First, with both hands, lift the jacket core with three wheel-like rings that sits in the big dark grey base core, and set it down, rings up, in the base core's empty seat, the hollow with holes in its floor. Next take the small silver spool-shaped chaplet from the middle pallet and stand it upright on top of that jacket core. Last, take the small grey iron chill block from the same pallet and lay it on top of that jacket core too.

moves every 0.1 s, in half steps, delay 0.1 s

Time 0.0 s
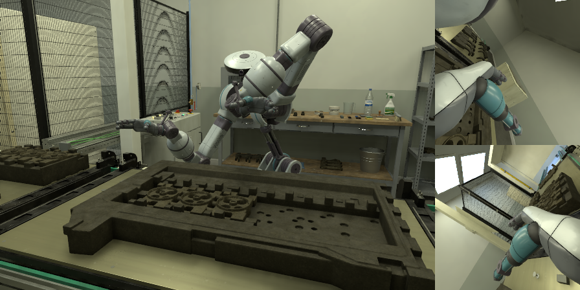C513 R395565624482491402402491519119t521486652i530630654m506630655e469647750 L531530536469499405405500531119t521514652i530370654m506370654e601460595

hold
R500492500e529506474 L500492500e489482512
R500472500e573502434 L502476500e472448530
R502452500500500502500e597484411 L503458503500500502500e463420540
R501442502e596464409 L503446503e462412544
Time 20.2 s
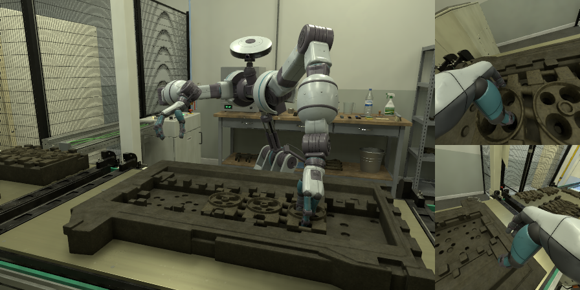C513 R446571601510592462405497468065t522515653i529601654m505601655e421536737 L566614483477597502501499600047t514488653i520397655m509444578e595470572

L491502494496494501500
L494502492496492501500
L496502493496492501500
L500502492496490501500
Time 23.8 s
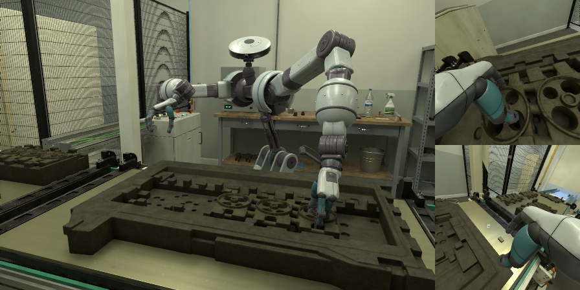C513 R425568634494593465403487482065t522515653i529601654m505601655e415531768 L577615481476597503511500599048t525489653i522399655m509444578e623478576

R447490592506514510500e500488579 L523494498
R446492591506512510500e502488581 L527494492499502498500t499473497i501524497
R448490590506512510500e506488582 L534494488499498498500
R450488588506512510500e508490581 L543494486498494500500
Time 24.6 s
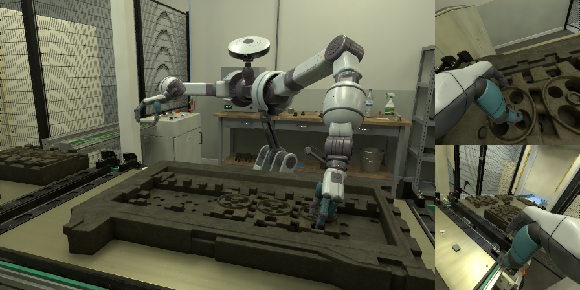C513 R399564674475593473403474500065t522515653i529601654m505601655e419527804 L581615480474597503511500599052t536494653i531400656m509444578e632483578

R530496473499496498500e495502480 L513502499500500502500
R556494434497492495500 L506502500
hold
R503498495
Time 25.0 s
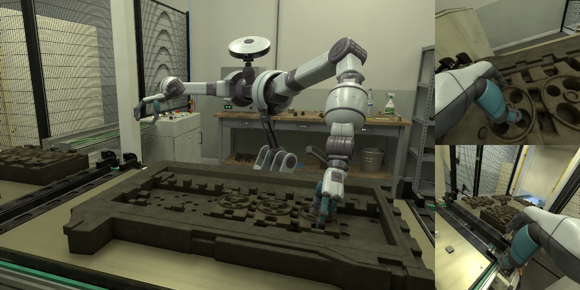C513 R401563674475593473404474499065t522515653i529601654m505601655e419527802 L580615480472596503513501599051t533494653i526400656m509444578e633483578

L522504495
L522504495
L520506493
L518504494
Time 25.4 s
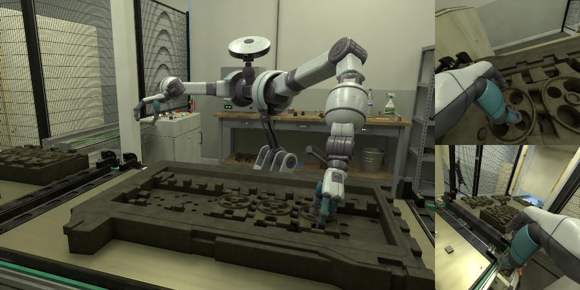C513 R400564674475593473403474499065t522515653i529601654m505601655e419527802 L579615480473596503512501599051t531493653i526400656m509444578e632483578

L516504496
hold
L514504495
L513504497
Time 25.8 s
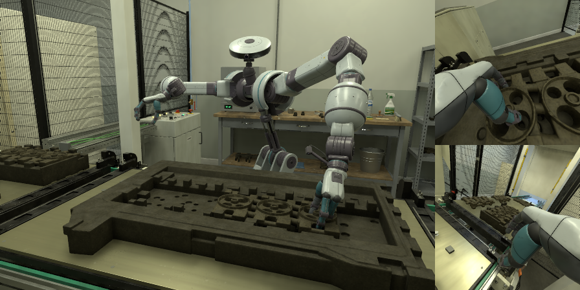C513 R400564674475593473403474499065t522515653i529601654m505601655e419527802 L579615480473596503512501599051t530493653i525400655m509444578e632483577

L511504497
L511502497500498498500
L509502498t496470498i500521497
Lt498486500i500510499
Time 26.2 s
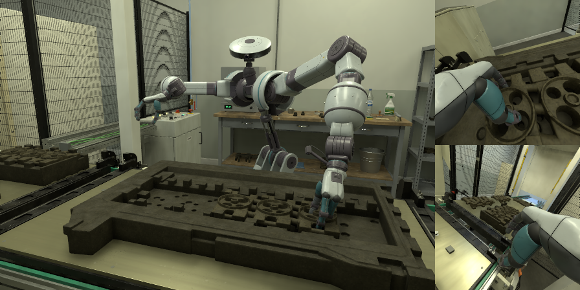C513 R401564674475593473404474499065t522515653i529601654m505601655e419527802 L579615480473596503512500599051t529493653i524399655m509444578e630482577

Lt501500500i501500500
Lt500501500
Lt500501500i499500500
Lt499500500i499499500
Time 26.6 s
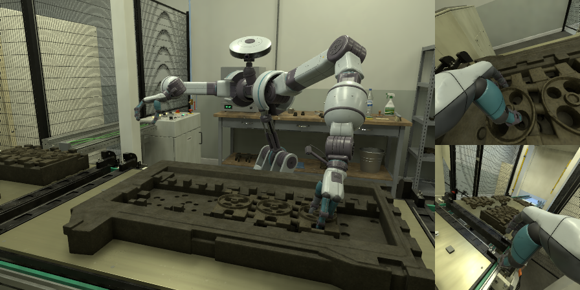C513 R401563674475593473404474499065t522515653i529601654m505601655e419527802 L579615480473596503512500599054t531495653i526398655m509444578e630482577

Lt499501500i499498500
Lt498503500i499496500
hold
L506494500i498496500
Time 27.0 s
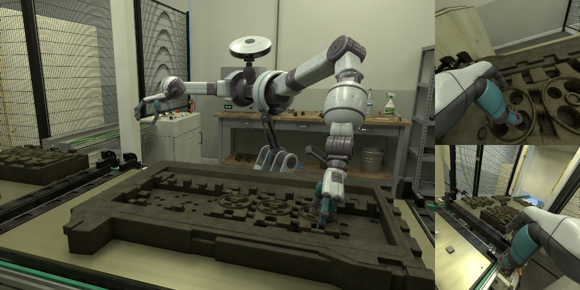C513 R401563674475593473404474499065t522515653i529601654m505601655e419527802 L579615480473596503512500599057t531497653i526396656m509444578e630481577

L506482500t498502500
L504472499t498502500
L504466499t491495500i496497499m500501515
L504466501500494500500t493493500i497501499m500501514
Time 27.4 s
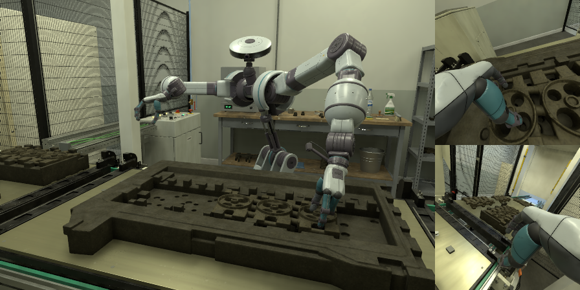C513 R401563673475593473404474499065t522515653i529601654m505601655e419527802 L580610480473596503511500599059t527498653i523392655m509445582e631478579

L503474505502486499500t495488501i498508500m500500507
L502482507505480497500t499484500i500515500m500500496
R496502499 L500488506505478495500t499502500i499496500m500500502
L500490508505478497500i500490499
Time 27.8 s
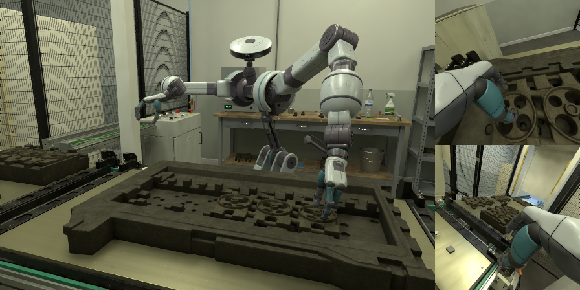C513 R401563673475593473404474499065t522515653i529601654m505601655e419527802 L581605481475597502498498600041t522485654i522401655m509446589e616467579

L502492507505478497500
L504494507503482497500
L503496505503488497500
L501498502502492499500
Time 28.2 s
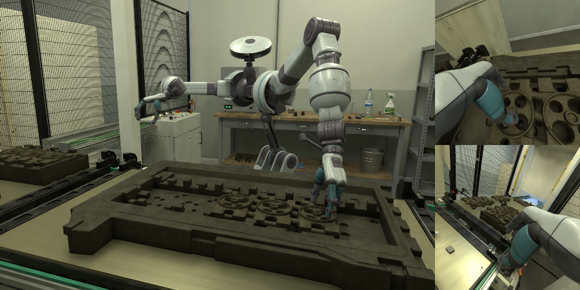C513 R401563674475593473404474499065t522515653i529601654m505601655e419527802 L582604482476597501485495599055t521493654i522391654m509446593e603462578

hold
hold
hold
L500500500
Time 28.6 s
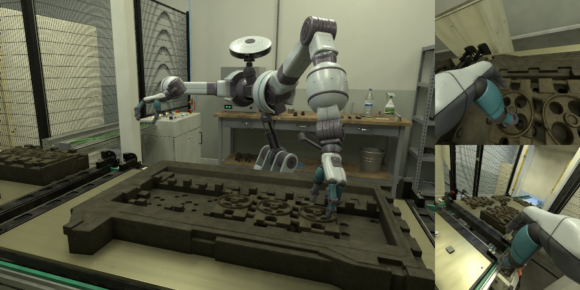C513 R401563674475593473404474499065t522515653i529601654m505601655e419527802 L582604483476597501483494598055t521493654i522391654m509446593e600461578

L502500500
hold
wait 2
Lt500501500i500498501m500500503
Lt500507500i502492501m499496521
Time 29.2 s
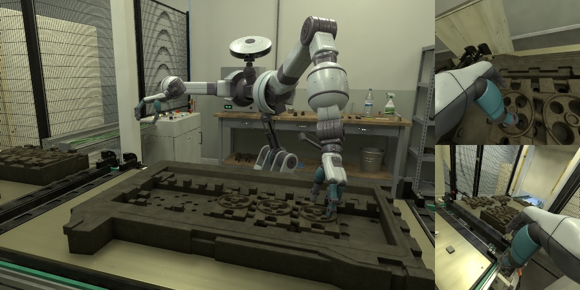C513 R401563674475593473404474499065t522515653i529601654m505601655e419527802 L583604483476597501483494598055t521493654i522391654m509446593e600461578

L500500500t500514499i506485500m498473548
Lt501515499i507485499m497447552
Lt500513498i506492499m499437536
Li503495499m500454513
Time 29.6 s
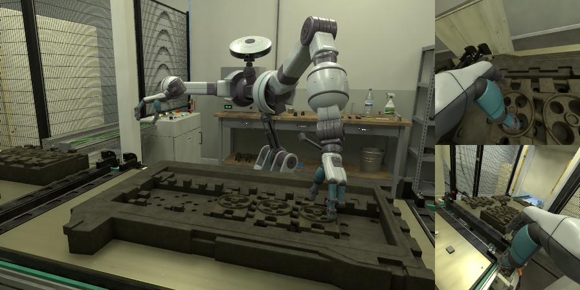C513 R401563674475593473404474499065t522515653i529601654m505601655e419527802 L583604483476597501483494598099t521509653i528373654m506407649e600461578

Lm500475501
Lm500489499
hold
hold
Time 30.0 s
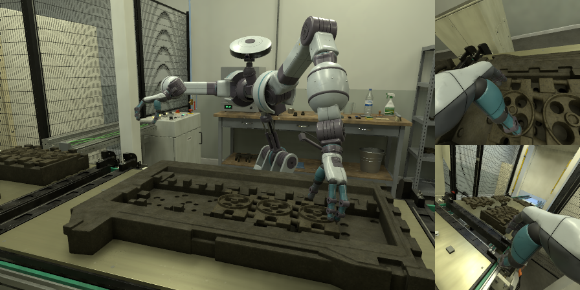C513 R401563674475593473404474499065t522515653i529601654m505601655e419527802 L583604483476597501483495598119t521513652i530370653m506370654e600461578

L502500500500494498500t500493502i500504501m500501500
L503500503502488499500t500490502i500507501m500505500
L500502506503482497500t500488501i500509501m500508500
L502502509505476497500t500489500i500509500m500510500
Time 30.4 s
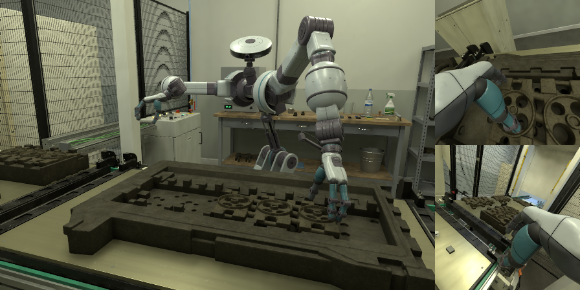C513 R401563674475593473404474499065t522515653i529601654m505601655e419527802 L583604483477597501477493597111t521506653i530376655m506373654e592460578

L504504509505470495500t500490500i500510500m500510500
L506504510505468495500t500496500i500510500m500511500
L506504510505466495500t500495500i500504500m500510500
L505502512507466496500t500497500i500504500m500505500
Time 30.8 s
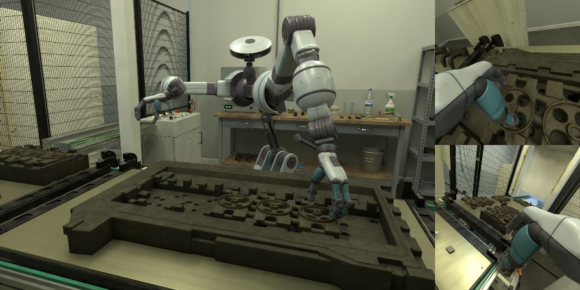C513 R401563674475593473404474499065t522515653i529601654m505601655e419527802 L584604485479598500459491591089t521495653i530388655m506385654e577459578

L505504512507466496500t500499500i500501500m500499500
L506504510505466495500t500494500i500505500m500501500
L504502509506468493500t500501500i500499500m500501500
L504502509508468494500t500496500i500503500m500503500
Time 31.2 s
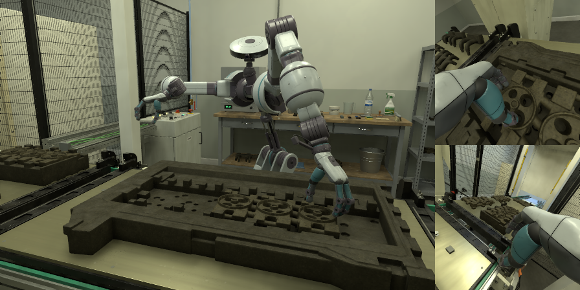C513 R401563674475593473404474499065t522515653i529601654m505601655e419527802 L586605487481598499436488576082t521492653i530392655m506389654e560462578

L506504510507466496500t500502500i500499500e433524503
L508504510507466496500e435526504
L506502510508468494500i500499500e450526502
L506502510508468494500e469520500
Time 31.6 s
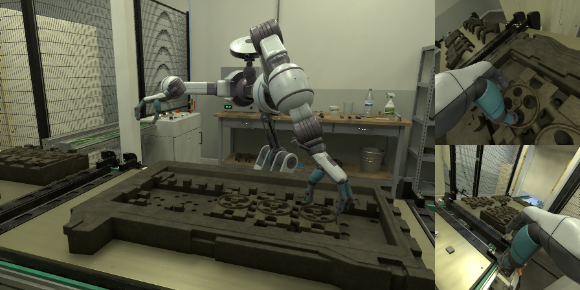C513 R401563674475593473404474499065t522515653i529601654m505601655e419527802 L588606490484599501417487555080t521492653i530392655m506392655e545467579

L506502510505468495500e482516497
L506502508505470495500e486514497
L507502506505476495500
L507502506505480497500
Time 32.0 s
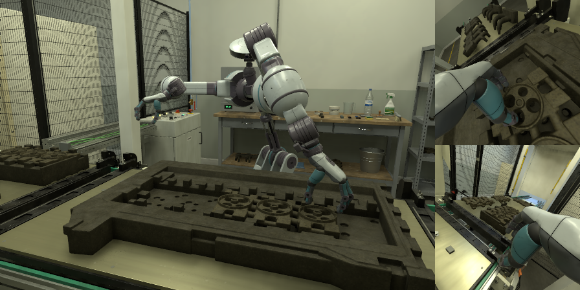C513 R401563674475593473404474499065t522515653i529601654m505601655e419527802 L589606492487599501407488533080t521492653i530392655m506392655e541471579

L503502503502486499500e501506496
L501500502502490499500
hold
hold
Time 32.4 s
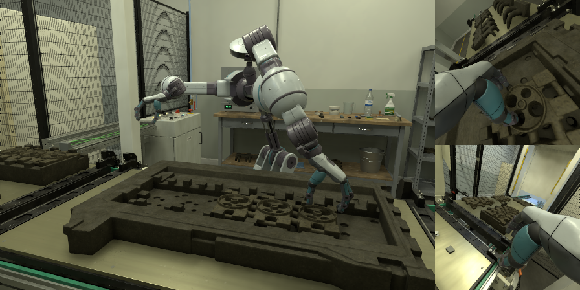C513 R401563674475593473404474499065t522515653i529601654m505601655e419527802 L590606492488599502404488523080t521492653i530392655m506392655e541472578

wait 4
L498500500
hold
hold
hold
L502514500e516502494
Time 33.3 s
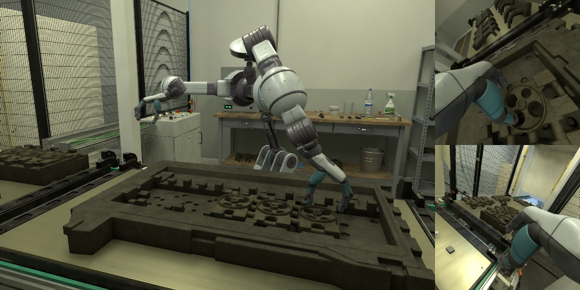C513 R401563674475593473404474499065t522515653i529601654m505601655e419527802 L590606492488599503404488524080t521492653i530392655m506392655e541472578

L502528500e524508488
L502536500e527512484
L500532498e524510486
L500532500e525514484
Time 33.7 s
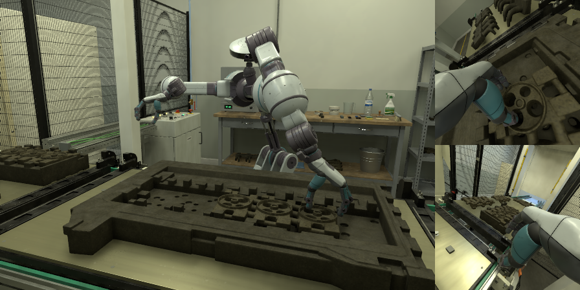C513 R401563674475593473404474499065t522515653i529601654m505601655e419527802 L590611492488599503404488524080t521492653i530392655m506392655e545473576

L502530500e522512487
L500524500e508512492
L502516500e499510496
L500510500e503506497
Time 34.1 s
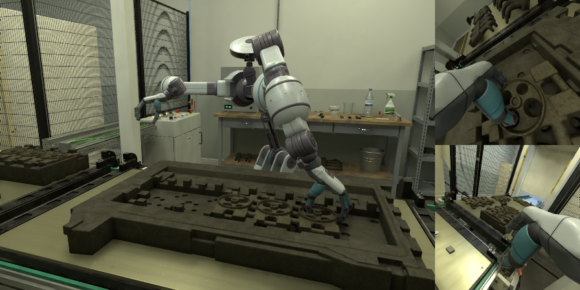C513 R401563674475593473404474499065t522515653i529601654m505601655e419527802 L590618492488599503404488524080t521492653i530392655m506392655e549477573

hold
hold
hold
Lt500499500i500501500m500502500
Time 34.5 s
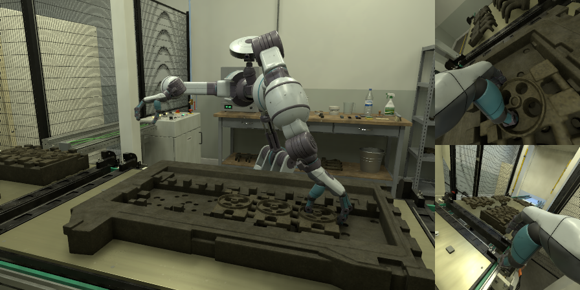C513 R401563674475593473404474499065t522515653i529601654m505601655e419527802 L590618492489599502404488524080t521492653i530392655m506392654e549477573

Lt500496500i500505500m500505500
hold
Lt500496500m500505500
Lt500496500i500505500m500505500
Li500505500m500505500
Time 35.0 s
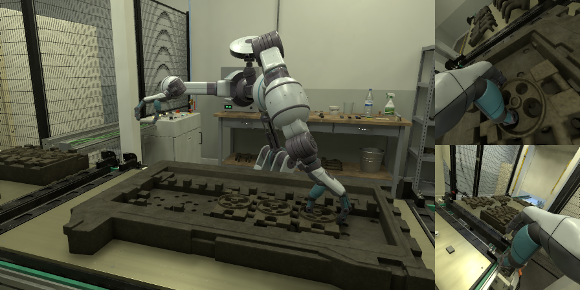C513 R401563674475593473404474499065t522515653i529601654m505601655e419527802 L590618492489599502404489524073t521489653i530394655m506397655e549477573

Lt500501500i500505500m499500500
Li500505500m500499500
Li500505500
Li500505500
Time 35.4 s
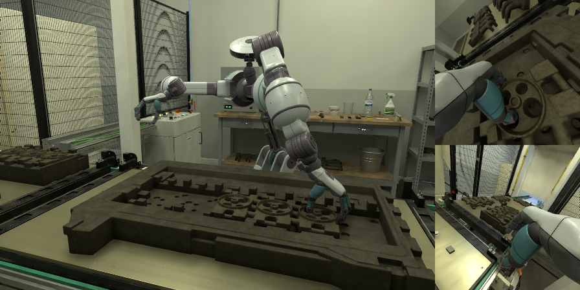C513 R401563674475593473404474499065t522515653i529601654m505601655e419527802 L590618492489599502404488524070t521488653i530400655m506398655e549477573

Lt500497500i500502500m500502500
Lt501487499i500508499m500505499
Lt501477498i500514499m500508499
Lt502476497i500516498m500509498
Lt502474496i500518497m500511498
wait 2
L500494498
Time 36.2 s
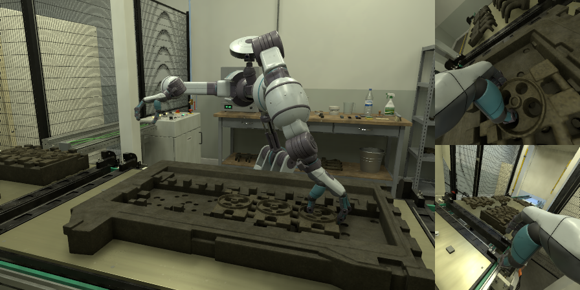C513 R401563674475593473404474499065t522515653i529601654m505601655e419527802 L590619492488599502404488524064t521485653i530402654m506400654e549477573

L502488499
L505482497
L507476496
L509470496
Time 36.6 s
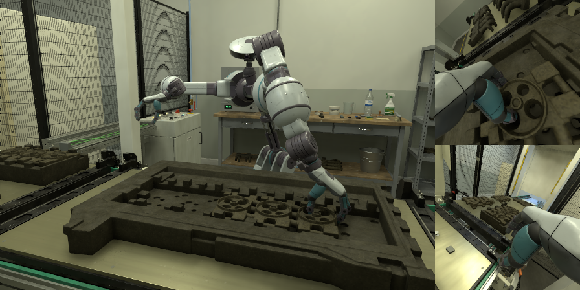C513 R401563673475593473404474499065t522515653i529601654m505601655e419527802 L590618492488599503404488524064t521487653i530404654m506401654e550476573

L511466497
L511470499
hold
L510484501
